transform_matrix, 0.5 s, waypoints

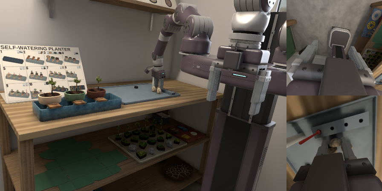R -205 -630 42, -21 1 -98, 7 100 0, 43. L 377 167 252, 0 0 -100, 0 -100 0, 94. Base. Camera 850 383 380, -65 -71 -27, -76 65 10
right matrix: -0.976 0.073 -0.207 -0.205 0.072 0.997 0.012 -0.630 0.207 -0.003 -0.978 0.042; gripper: 0.043
left matrix: 1.000 0.000 0.000 0.377 0.000 -1.000 0.001 0.167 0.000 -0.001 -1.000 0.252; gripper: 0.094
base: 0.000 0.000 0.000

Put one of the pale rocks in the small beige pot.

right matrix: -0.975 0.073 -0.208 -0.205 0.073 0.997 0.008 -0.630 0.208 -0.008 -0.978 0.036
left matrix: 1.000 0.000 -0.001 0.377 0.000 -1.000 0.003 0.167 -0.001 -0.003 -1.000 0.252
